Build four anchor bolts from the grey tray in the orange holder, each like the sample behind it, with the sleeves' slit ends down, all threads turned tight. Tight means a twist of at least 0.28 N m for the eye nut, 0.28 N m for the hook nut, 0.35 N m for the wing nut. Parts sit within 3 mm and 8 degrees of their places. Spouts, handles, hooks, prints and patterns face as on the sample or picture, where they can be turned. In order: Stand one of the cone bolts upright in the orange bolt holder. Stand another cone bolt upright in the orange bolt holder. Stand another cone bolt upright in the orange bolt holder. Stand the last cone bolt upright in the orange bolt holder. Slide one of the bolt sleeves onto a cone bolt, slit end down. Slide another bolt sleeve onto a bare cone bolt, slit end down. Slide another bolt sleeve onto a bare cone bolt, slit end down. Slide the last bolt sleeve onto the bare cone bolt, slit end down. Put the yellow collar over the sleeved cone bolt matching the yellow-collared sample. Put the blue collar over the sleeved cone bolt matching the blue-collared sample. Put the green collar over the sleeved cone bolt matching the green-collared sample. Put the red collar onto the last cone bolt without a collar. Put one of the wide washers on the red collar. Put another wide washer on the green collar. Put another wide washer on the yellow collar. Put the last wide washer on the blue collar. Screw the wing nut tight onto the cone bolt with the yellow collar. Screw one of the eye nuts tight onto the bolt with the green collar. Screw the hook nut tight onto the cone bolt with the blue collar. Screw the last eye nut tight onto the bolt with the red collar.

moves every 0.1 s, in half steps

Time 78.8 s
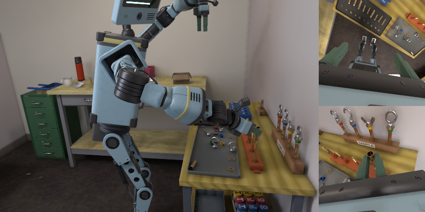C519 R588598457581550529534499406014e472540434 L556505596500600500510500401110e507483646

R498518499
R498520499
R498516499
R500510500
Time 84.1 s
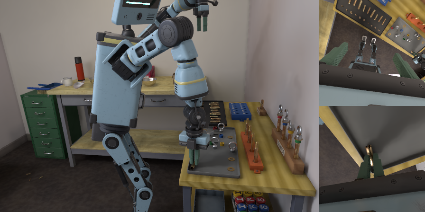C519 R527632460500600499590499456008e511502463 L555505596500600500510500401110e507483646

R514506499
hold
R506500502
R505492504
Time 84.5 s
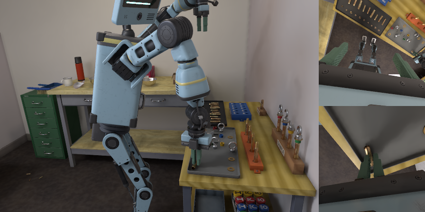C519 R529632459500600499590499456008e511502463 L556505596500600500510500401110e507483646

hold
hold
hold
R500498500
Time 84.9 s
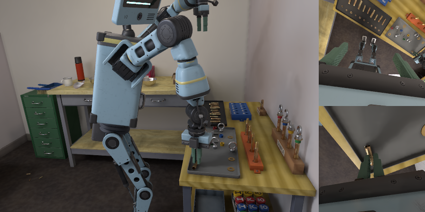C519 R529631460501600499590499456008e510501463 L556505596500600500510500401110e507483646

hold
hold
hold
R500488500502506501512
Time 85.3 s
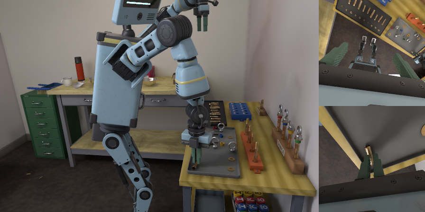C519 R529630460501600499590499456008e510501463 L556505596500600500510500401110e507483646

R500478500502514504500
R497480500503530508500
R494490500506548511500
R494496500507560514500e474514469
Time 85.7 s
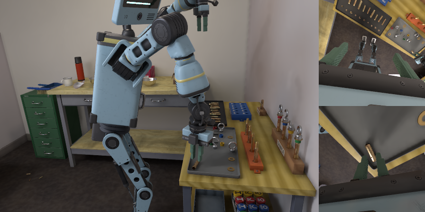C519 R528627460496600503578505437020e505499459 L556505596500600500510500401110e507483646

R494498500508564515500
R494498500508566515500
R493500502510566516500e478522473
R497496503510566516500e465526464
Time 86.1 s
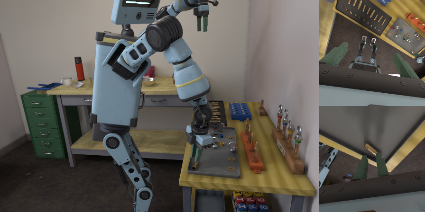C519 R527626460488598513538517409020e500503453 L556505596500600500510500401110e507483646

R497496503507566517500e459528462
R496498502507566517500e459528464
R499498502508566515500e458530466
R499498502508566515500e458530469
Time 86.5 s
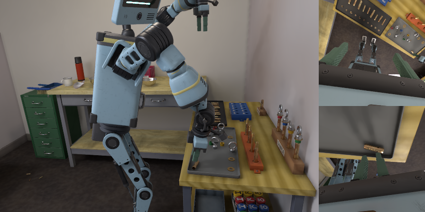C519 R527625460486596526488524404020e491509445 L556505596500600500510500401110e507483646

R499498502508566515500e463524475
R499498502508566515500e462524477
R502496501508564515500e459526477
R500496503510566516500e459522480
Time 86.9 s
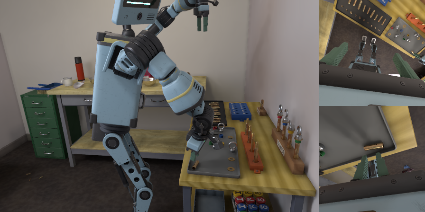C519 R526625461491592537441525423020e483514440 L556505596500600500510500401110e507483646

R499498502508566518500e469516486
R501498498507566517500e468512488
R503498500508566515500e465512488
R503498500508566515500e468508491
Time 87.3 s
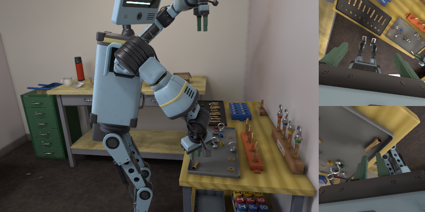C519 R527624461501589545410520462020e475517437 L556505596500600500510500401110e507483646

R501500498508566515500e471504493
R501498498508566515500e470500495
R501496498508566515500e471498496
R503498497507562517500e471500496
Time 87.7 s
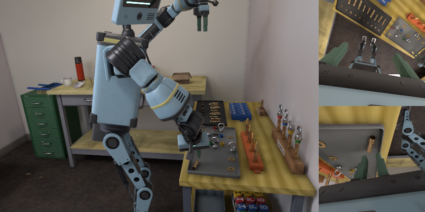C519 R527624460514587547401510512020e469517436 L556505596500600500510500401110e507483646

R503498497507556514500e476498497
R501498498505542510500e479500497
R500498497503528505500
hold
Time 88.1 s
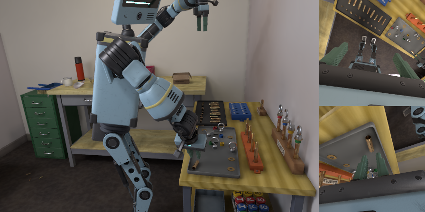C519 R527623460523587544410502543020e465517435 L556505596500600500510500401110e507483646

R500502500500504503500
hold
hold
R500512500
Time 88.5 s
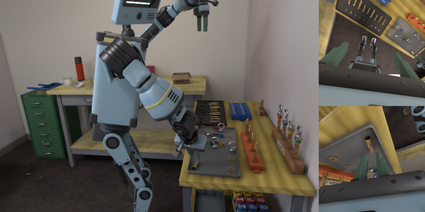C519 R527624460522587544411500545020e465517435 L556505596500600500510500401110e507483646

R500526500
R500536500500498500500
R500540500
R500536500
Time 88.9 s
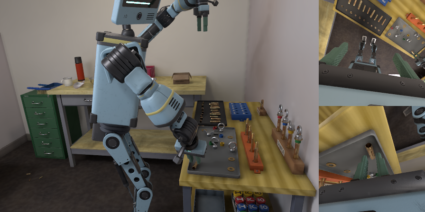C519 R527630460522587544410500544020e467523434 L556505596500600500510500401110e507483646

R500526500
hold
R500504500
hold
